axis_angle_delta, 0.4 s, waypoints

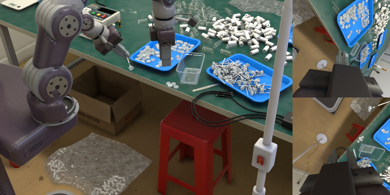R 453 -280 200, -3 0 -100, 69 72 -2, 32. L 503 -53 117, 54 -29 -79, 59 -54 60, 1. Camera -429 -961 900, 60 53 -61, 62 -78 -7

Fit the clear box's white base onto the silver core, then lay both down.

right position: 0.0 0.0 0.0
left position: 0.7 1.5 -0.8; rotation: 0.00 0.75 0.66 13.4; gripper: 0.0
